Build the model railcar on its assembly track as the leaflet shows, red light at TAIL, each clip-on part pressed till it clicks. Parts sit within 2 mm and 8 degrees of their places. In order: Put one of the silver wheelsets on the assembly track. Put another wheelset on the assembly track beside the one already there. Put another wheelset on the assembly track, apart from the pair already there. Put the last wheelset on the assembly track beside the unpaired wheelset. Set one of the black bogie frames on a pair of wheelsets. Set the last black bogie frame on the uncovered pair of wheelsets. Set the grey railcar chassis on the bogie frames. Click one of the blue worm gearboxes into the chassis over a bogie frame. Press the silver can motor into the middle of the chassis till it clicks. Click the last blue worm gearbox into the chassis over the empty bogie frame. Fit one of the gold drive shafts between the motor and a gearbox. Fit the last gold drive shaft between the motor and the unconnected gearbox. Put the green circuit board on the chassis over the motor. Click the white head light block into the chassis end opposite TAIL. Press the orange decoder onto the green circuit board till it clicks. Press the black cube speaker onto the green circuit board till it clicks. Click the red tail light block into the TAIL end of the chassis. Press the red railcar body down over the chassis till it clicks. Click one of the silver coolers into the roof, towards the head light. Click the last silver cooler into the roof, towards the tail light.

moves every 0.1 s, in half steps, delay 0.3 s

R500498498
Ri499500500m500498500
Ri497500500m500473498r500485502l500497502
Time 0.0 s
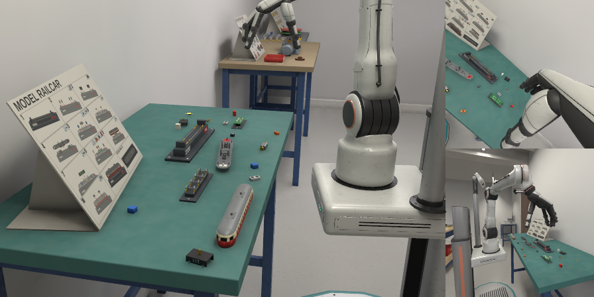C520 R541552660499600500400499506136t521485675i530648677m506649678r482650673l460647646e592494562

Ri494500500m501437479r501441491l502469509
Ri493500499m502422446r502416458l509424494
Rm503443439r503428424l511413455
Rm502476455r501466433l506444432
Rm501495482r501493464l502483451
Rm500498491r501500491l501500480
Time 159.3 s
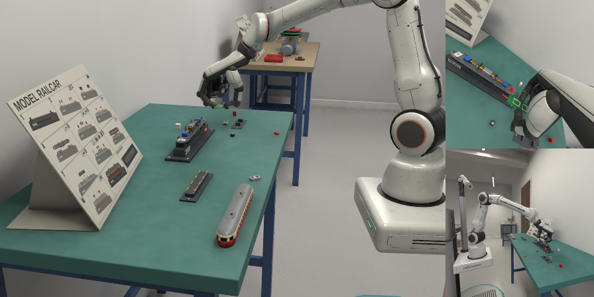C520 R495599624501600500403501523011t524543654i525588657m509562598r486558588l470557579e604505559

R449508425498502502500
R459512440
R473516459
R488514479
R497508492
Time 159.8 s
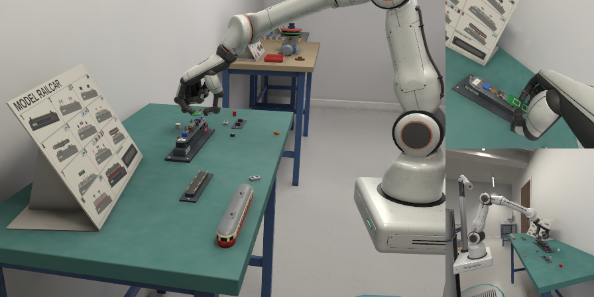C520 R480600603501600500403501524011t524543654i525588657m509562598r486558588l470557579e600505555

hold
hold
hold
hold
hold
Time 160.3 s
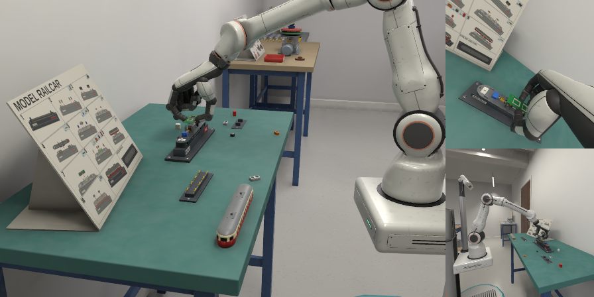C520 R477603599500600500403500524011t524543654i525588657m509562598r486558588l469557579e599506555

R502498502
hold
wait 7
R504504500502498500500
R504512500
R502514498500498500500
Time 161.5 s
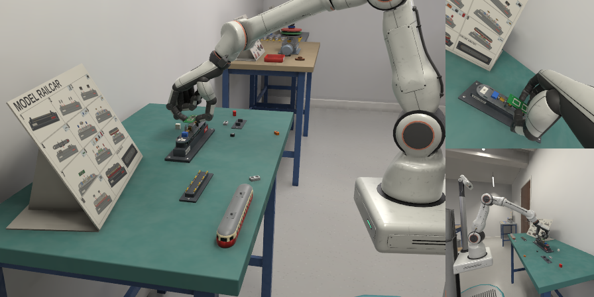C520 R477603599500600500403500524011t524543654i525588657m509562598r486558588l469557579e599506555

R502512498
R502508500
R502506500
R502502500
hold
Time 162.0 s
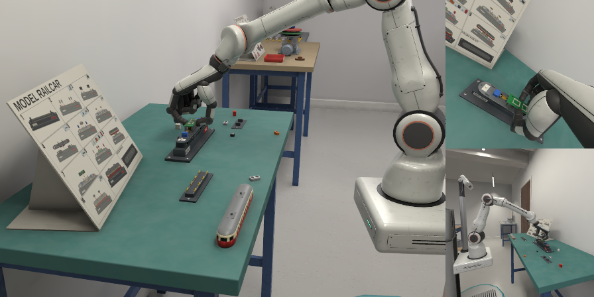C520 R477606599500600500403500523011t524543654i525588657m509562598r486558588l469557579e599506555

hold
Rt500501500i500499499
Rt500499500i500499500
Ri500501500
Rt500498500i500502500
Rt500498500i500503500
Rt500497500i500503500
Rt500497500i499504500m500500502r500500502l500500502
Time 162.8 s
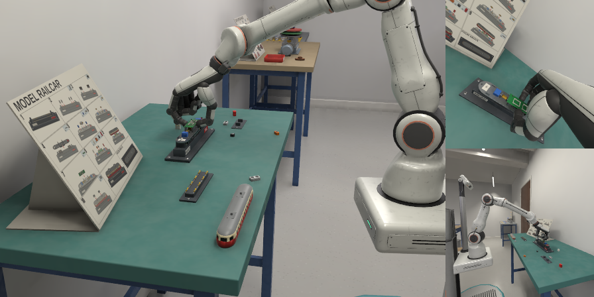C520 R477607599500600500403500523012t524542654i525589657m509562598r486558588l469557579e598506555

Rm500499504r500500503
Rm500499505l500500502
Rm500500504r500500503l500500502
R500486504m500500503r500500503l500500502
R499464510
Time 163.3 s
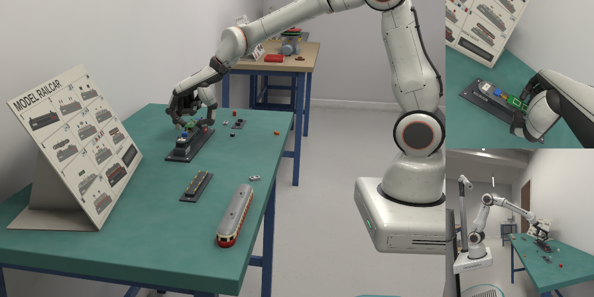C520 R477607599500600500403500523018t524539654i524594657m509562601r486558590l469557581e598506555

R491446531t500502500i500498499r500499502l501499502
R483440560500502500500t501503500i501497499m500500498r500500498l501499499
R475452585t500501500i500499499m500500501r500499501l501499501
R471470598500502500500t500501500i500498500m500500499r500500499l501500499
R469490602500502500500i500499500m500500497r500500498l500501498
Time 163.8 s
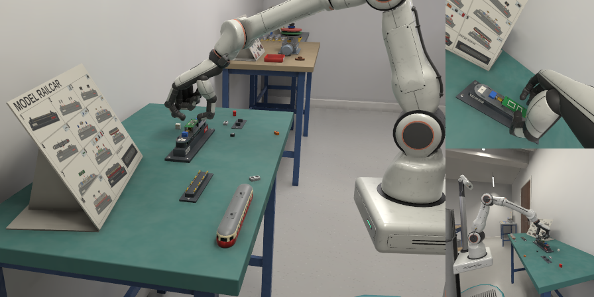C520 R476600602500600500403500523018t524539654i524594657m509561605r486558593l469556583e599506556

R468508604r500500496l500501497
R472528594502502502500t500501500m500501502r500500502l500500502
R477546579502504502500i500498500m500500503r500500502l501499503
R484552556m500501500r499501500l501500500
R491546529i500499500m500500501r499500501l500500501
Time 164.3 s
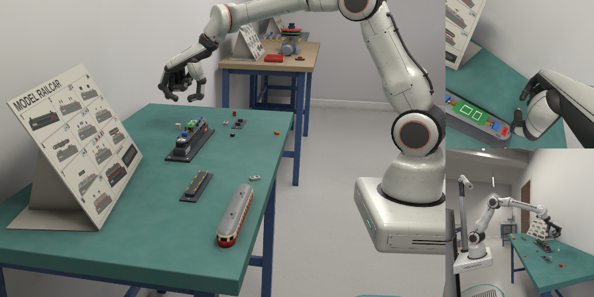C520 R468594628501600499403501524014t524541654i524592656m509561601r486557590l470556581e586514569

R497530510i500501500m500500502
R500512500i500501500
Rr500500501
hold
hold
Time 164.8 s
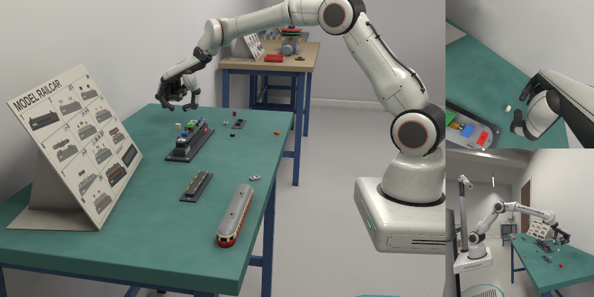C520 R464606641501600499403501526013t524542654i525591656m509562604r486557593l470556584e578523577

hold
hold
R502498496
hold
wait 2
R499510490500496500500
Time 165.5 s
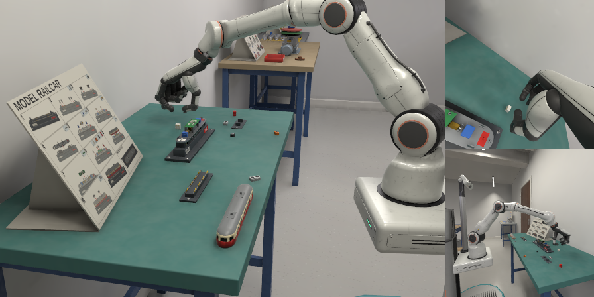C520 R464607641500600500403500526013t524542654i525592657m509562605r486557594l469556585e579522577

R498524484500494500500
R499536488500496500500
R499536494
R502532498
R502524500
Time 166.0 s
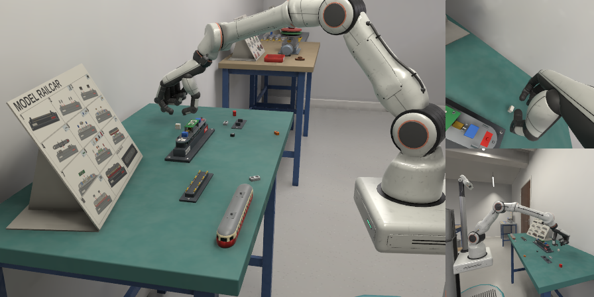C520 R463610639500600500403500523013t524542654i525592657m509562605r486557594l469556585e578523577

R504516500
R502512500
R502506498
R502504498
hold
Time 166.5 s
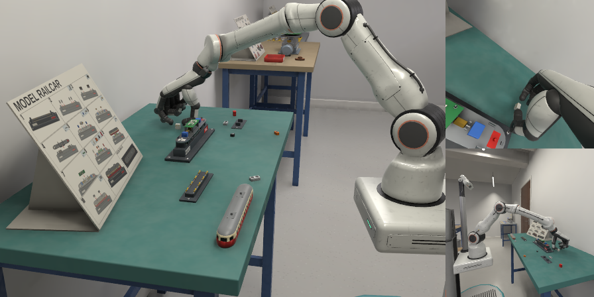C520 R463618638500600500403500523013t524542654i525592657m509562605r486557594l469556585e577524578

hold
Rt500502500i500497500
Rt500505500i500495500
hold
Ri501495500
Rt500502500i501495500
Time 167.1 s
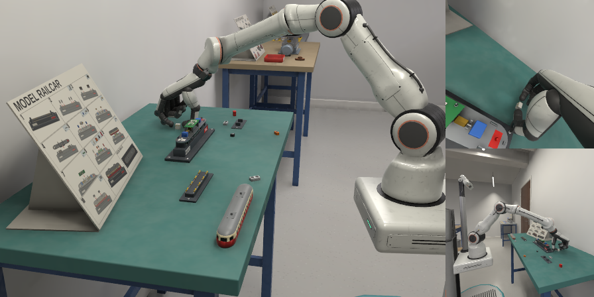C520 R463619638500600500403500523013t524542654i525591657m509562605r486557594l469556585e576524578

Ri501495500
Rt500502500i500495500
Rt500503500i500495500
Rt500500499i500499499
Rt501502499i501497498m500500497r500500497l501500498
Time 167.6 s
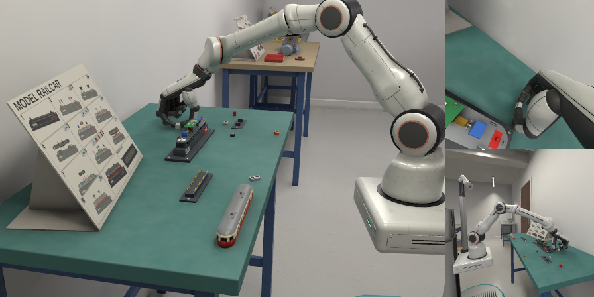C520 R463619638500600500403500523004t524548654i526584657m509562605r486557594l469556585e576524578

Rt501505497i501495496m500499495r500500496l501501496
Rr500500496
Rt501506498i501495498m500500495r500500496l501501496
R502492500m500500495r500500496l501501497
R502482498r500501496l501501497
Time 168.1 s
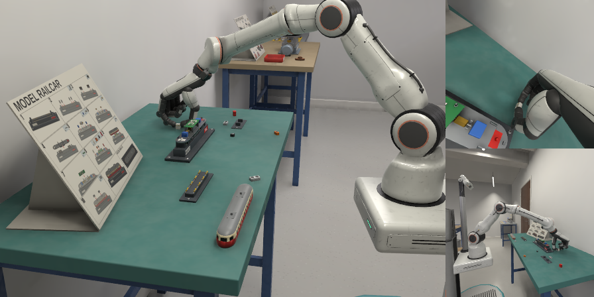C520 R463619638500600500403500523001t525548654i526581656m509561602r486557591l470556582e576524578

R501464494t500505499m500500496r500501496l500501497
R502448484m500500496r500501496l500501497
R506436463
R509430441m500501496r500501496l500501497
R513438420500502500500
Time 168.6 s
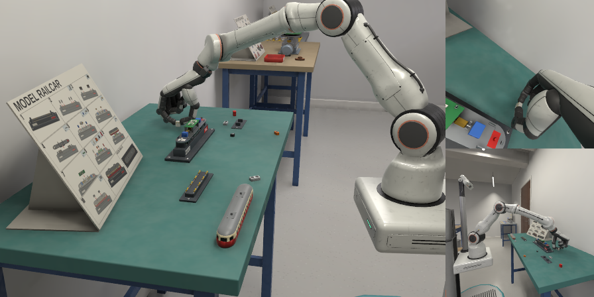C520 R463615638500600500403500523001t525549654i526581656m509561596r486558586l470558577e577523577

R513448406
R515464400t501505498m500502498r499502498l500501498
R515474398
R514484396500500498500
R514490394500502498500
